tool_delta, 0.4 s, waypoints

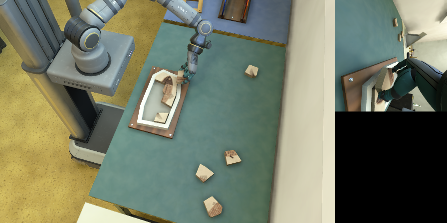R 64 952 709, -53 85 -5, 9 0 -100, 37, tips 11 4 104, 12 71 106, 5 38 53. Base. Camera 1025, 0 87 49, 100 0 0

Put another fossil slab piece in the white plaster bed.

R472541518540500564485t502520498i502480498m500500500
